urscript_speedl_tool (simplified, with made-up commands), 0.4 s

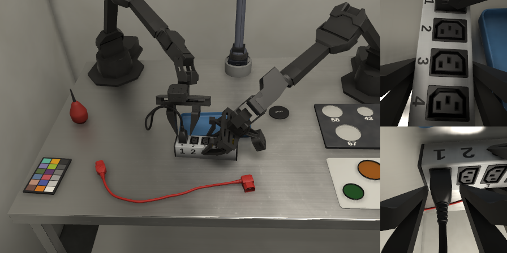R -61 689 764, -6 87 -50, 99 -1 -14, 36. L 3 734 747, -64 76 9, 15 2 99, 50. Camera 762, -4 66 75, 100 6 0

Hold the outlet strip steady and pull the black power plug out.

right: speedl(in_tool([-0.004, -0.004, 0.008, -0.01, 0.00, 0.00]), a=5)
right: rq_move(191)
left: speedl(in_tool([0.000, 0.000, 0.000, 0.00, 0.00, 0.00]), a=5)
left: rq_move(79)
